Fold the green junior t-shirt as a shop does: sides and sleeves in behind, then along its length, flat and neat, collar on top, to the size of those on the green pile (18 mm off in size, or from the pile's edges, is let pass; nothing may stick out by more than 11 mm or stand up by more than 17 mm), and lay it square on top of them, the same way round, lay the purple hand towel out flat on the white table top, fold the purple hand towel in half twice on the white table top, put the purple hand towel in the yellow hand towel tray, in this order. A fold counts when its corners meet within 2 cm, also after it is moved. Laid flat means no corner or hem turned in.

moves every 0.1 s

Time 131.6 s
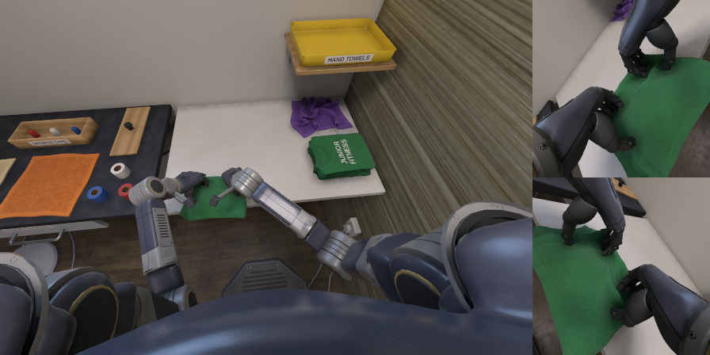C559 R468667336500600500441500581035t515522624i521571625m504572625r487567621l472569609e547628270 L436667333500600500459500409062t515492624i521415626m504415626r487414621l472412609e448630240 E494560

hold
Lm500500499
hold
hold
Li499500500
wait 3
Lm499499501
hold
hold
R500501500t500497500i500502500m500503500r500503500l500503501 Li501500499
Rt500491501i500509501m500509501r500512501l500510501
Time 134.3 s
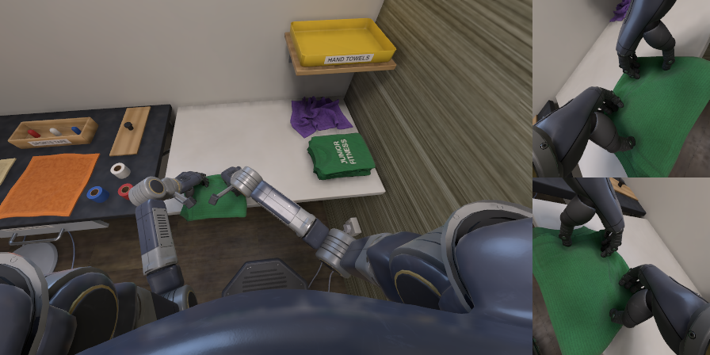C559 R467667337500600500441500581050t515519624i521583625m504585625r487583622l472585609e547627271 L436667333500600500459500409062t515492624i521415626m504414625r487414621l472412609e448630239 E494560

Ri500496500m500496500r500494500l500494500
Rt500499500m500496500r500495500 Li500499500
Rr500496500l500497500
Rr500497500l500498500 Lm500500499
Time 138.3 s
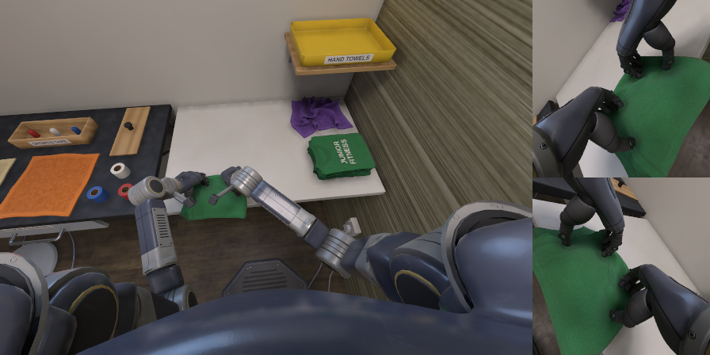C559 R468666337500600500442500581047t515517624i521580625m504580625r487575622l472577609e547627271 L436666332501600500459500409069t515495624i521411626m504411625r487411622l472410609e448630239 E494560

R501484498502502502500t500487500i500510500m500510500r500515500l500514500 L499483499502498497500i500492500r500495500
R501480497502503502500t500486500i500511500m500512501r500516500l500514498 L499481498501497497500i500498500m500498500l500498499
R501479496502503501500 L500479497501497497500i500501500m500501500
R502479496503503501500t500495500l501504499 L500479497502497496500i500502500
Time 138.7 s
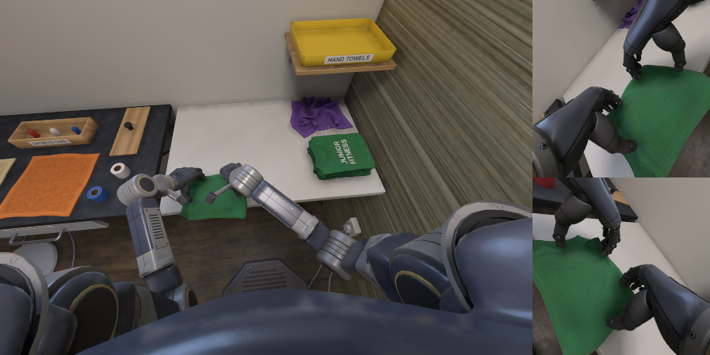C559 R468658336498600504445496584073t515503625i521591625m504592626r487591622l473590609e547628270 L435657332506600503464505407076t515498624i521407626m504408625r487408622l472407607e448630240 E494560

R502481496503503502500 L499482497502497496500
R502484495503503502500 L499486496502497496500
R502489494504503502500 L499490495503497495500
R502494493506504503500 L499494494505497495500
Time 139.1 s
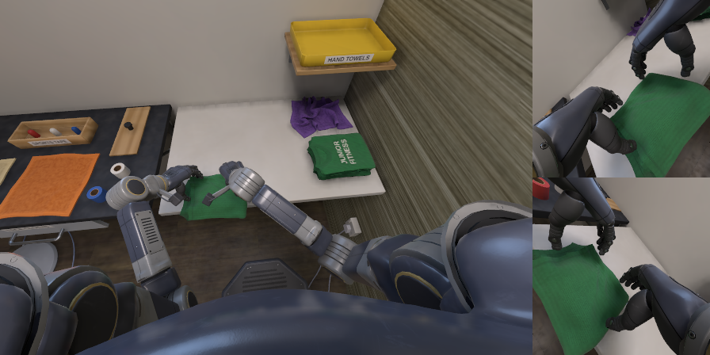C560 R468652334495599510450489586075t515502625i521591625m504592626r487592622l473594607e548628268 L435652331513599508469511406075t515498624i521408626m504408625r487408622l472407607e449630239 E494560

R502496491507505503500 L499496492507497495500
R503497489508505503500 L499497490508497495500
R503498488509505503500 L499498488508497494500
R503498486509505503500 L499498487508496494500
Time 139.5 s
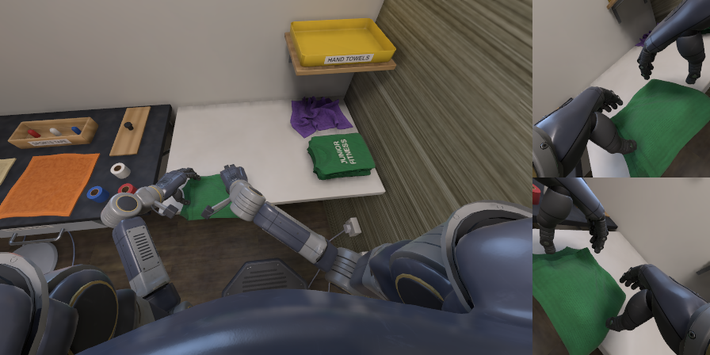C559 R469651330492597523457476587075t515502625i521591625m504592626r487592622l473594607e551629260 L434651327520596520475525406075t515498624i521408626m504408625r487408622l472407607e451629231 E494560

R503498485509506503500 L500498486508496494500
R503499484509506503500 L500499484509497494500
R504499483509506503500 L499499482509497494500
R503499482510506503500 L499499482509496493500
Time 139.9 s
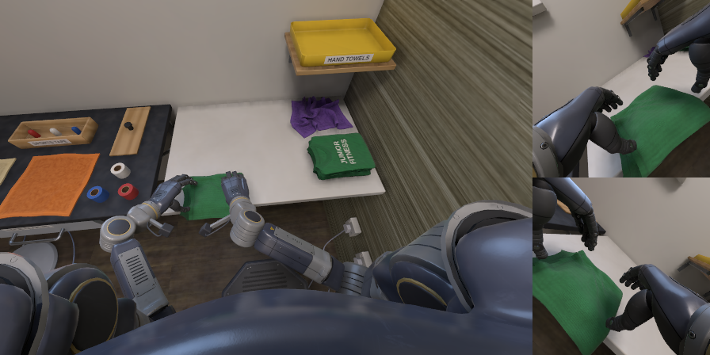C559 R471650324490592537467462586075t515502625i521591625m504592626r487592622l473594607e555630252 L434650321528590534483539410075t515498624i521408626m504408625r487408622l472407607e456626220 E494560

R503499482510506503500 L500500482509496493500
R503500482510506503500 L500501481509496494500
R503501483510506503500 L500500482509496493500
R503501484510506503500 L500500483509497493500
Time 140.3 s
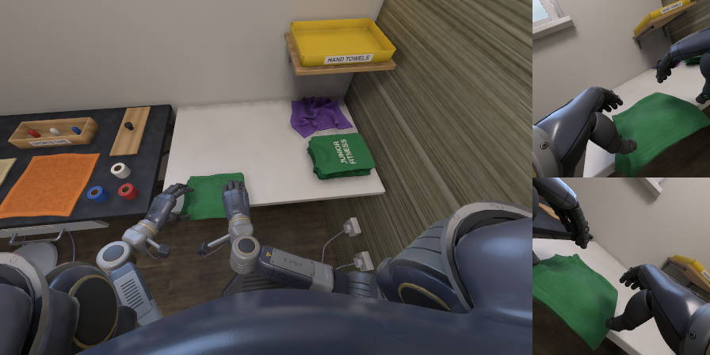C559 R471650317490585552477447582075t515502625i521591625m504592626r487592622l473594607e559629248 L434649314534581548493553415075t515498624i521408626m504408625r487408622l472407607e462621212 E494560

R502501484510505503500 L500502483509497494500
R502503484511505502500 L501503483510497496500e507491486
R502506483511504502500 L501505483511498498500e502491484
R501508482511503502500 L501508483511499499500e500492487
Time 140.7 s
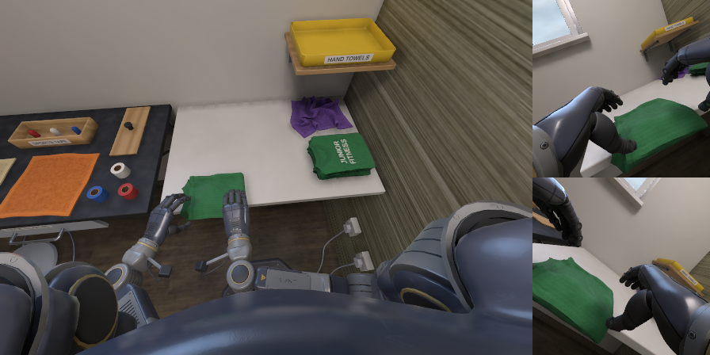C559 R472651310490575566484434573075t515502625i521591625m504592626r487592622l473594607e560629248 L434651307536571561499566425075t515498624i521408626m504408625r487408622l472407607e466617206 E494560

R502511483510504501500 L500511482511499499500e501494492
R502514484510504501500 L501513483511499499500e502497496
R501515485510503502500 L501515484511498499500e501500500
R501515486510503502500 L501516486510498499500e501502504
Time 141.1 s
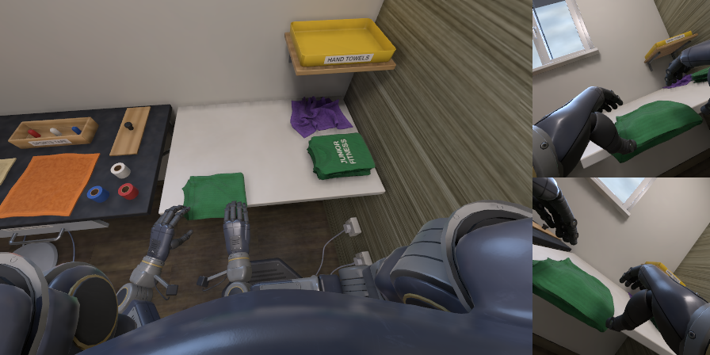C559 R473657304492563577490422562075t515502625i521591625m504592626r487592622l473594607e557629253 L434657300535559573502577437075t515498624i521408626m504408625r487408622l472407607e466616204 E494560

R501515487509503501500 L501515488510499499500
R501515490509503501500 L501514490510499500500
R501515492508503501500 L501514492509499500500
R501514495507503501500 L501514494508499499500
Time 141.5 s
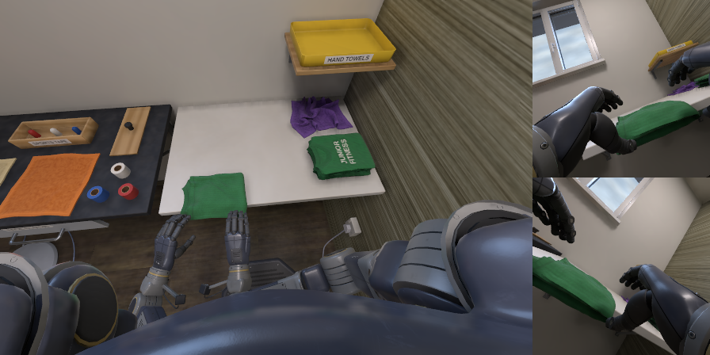C559 R473663300495551586494414551075t515502625i521591625m504592626r487592622l473594607e548629261 L434663296534547582504586449075t515498624i521408626m504408625r487408622l472407607e466618208 E494560

R501513497507503501500 L501513497508499499500
R500511498507502500500 L500511499507500500500
R500510499507501500500 L500510499507500501500
R500510499507500501500 L501510499507500501500e489507510
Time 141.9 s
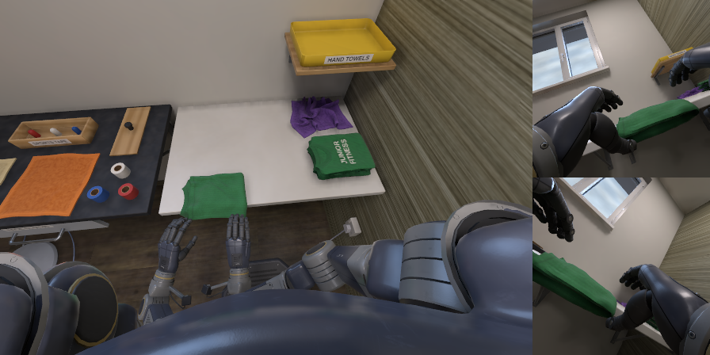C559 R473667300496541591496409541075t515502625i521591625m504592626r487592622l473594607e537627265 L434667296533537587504591460075t515498624i521408626m504408625r487408622l472407607e463622214 E494560

R501510499506500501500 L501509499506500501500e488506508
R501509499505500500500 L501508499505501500500
R501506499504500500500 L501506500504501500500
hold
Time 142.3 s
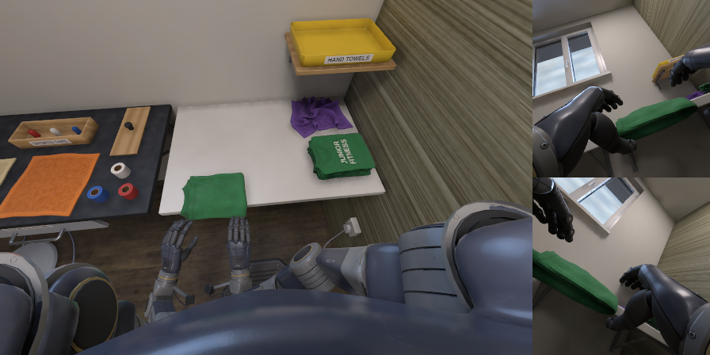C559 R473670300495534594496406533075t515502625i521591625m504592626r487592622l473594607e529626263 L434670296533531589504594466075t515498624i521408626m504408625r487408622l472407607e459625219 E494560

hold
R501500500
hold
R500502501t500492500i500508500m500508500r500508500l499506497 L501502500t500508500i500493500m500493500r500492500l500494498
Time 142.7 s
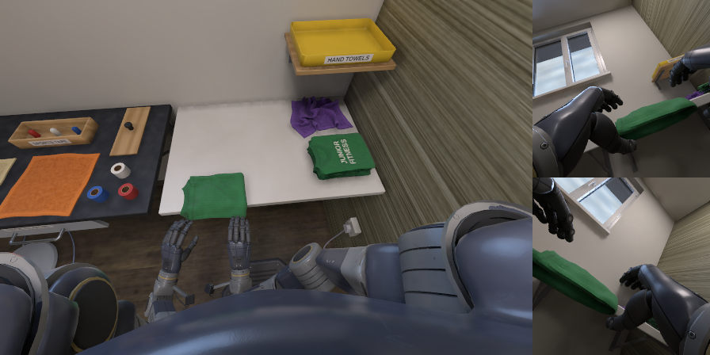C559 R473670300496534594496406534075t515502625i521592625m504592626r487592622l473594607e529626262 L434670296534531589504594466075t515498624i521408626m504408625r487408622l472406607e459625219 E494560

R500505504t500491500i500510501m500509500r500510500l499507497 L500505503t500510500i500491500m500491500r500490500l500493497
R500508507 L500508508t500508500l500494497
R501510509l500502499 L500509511
R501508511 L500508512
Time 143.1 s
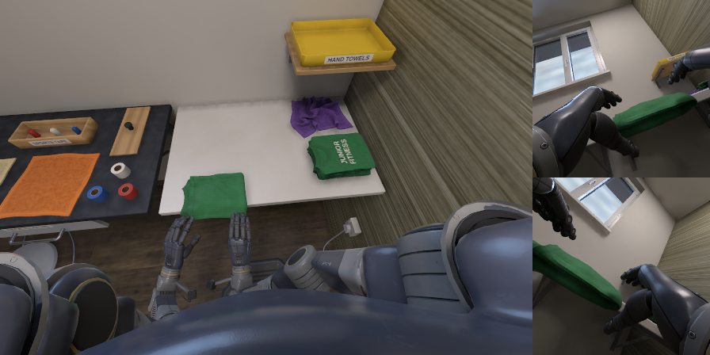C559 R473674303496534594496406534093t515493624i521601626m504601626r487602622l472600605e526625261 L434674299534531589504594466094t515508624i521399626m504399625r487398622l472400604e457626223 E494560

R500505514 L499505513l500501501
R499502515l500501500 L499502515
R499501517 L499501517l501500500
R499500518 L499500517l500499500
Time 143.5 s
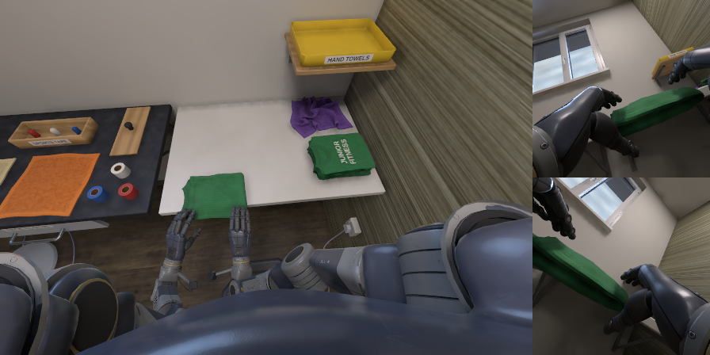C559 R473675311496534594496406534093t515493625i521601626m504601626r487602622l472600605e524624262 L434675307534531589504594466094t515508624i521399626m504399625r487398622l472401605e455628228 E494560

R498499518 L499499518
R499500517 L499499518
R499500516 L499499517
R499500514 L499500514
